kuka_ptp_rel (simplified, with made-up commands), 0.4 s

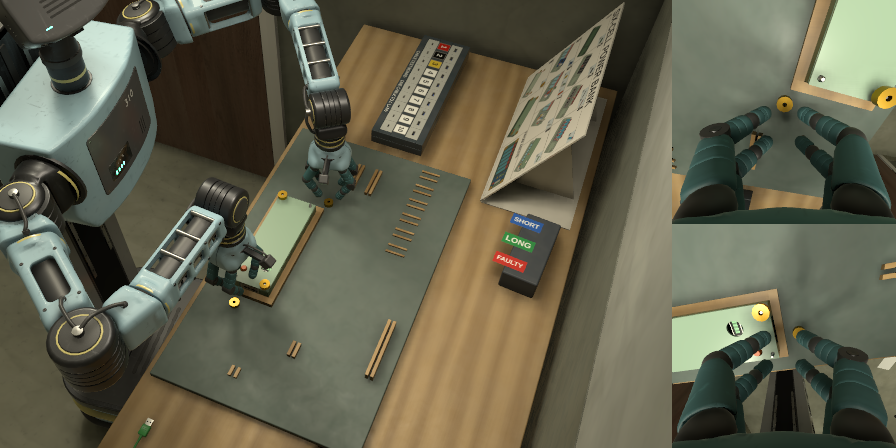R joints 91 50 -91 128 -89 89 6, 361 -133 81, 0 0 -100, -30 -96 0, 25, tips 18 -21 131, 19 21 131, -19 21 131, -19 -21 131. L joints 102 40 -109 103 -83 77 -113, 465 143 53, 0 0 -100, -99 -10 0, 26, tips 18 21 131, 19 -21 131, -19 -21 131, -19 21 131. Torso joints 633. Base. Camera 716 -782 1199, -15 58 -80, 97 25 0

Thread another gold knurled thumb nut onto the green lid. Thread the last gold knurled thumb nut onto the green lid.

R: PTP_REL {A1 -0.78, A2 4.68, A3 -1.41, A4 2.54, A5 -1.64, A6 -1.17, A7 -44.11}
L: PTP_REL {A1 -0.21, A2 -0.06, A3 -0.12, A4 -0.09, A5 -0.18, A6 -0.21, A7 -0.01}
L: GRIP(26.0)
SET_torso({t1 2.0})
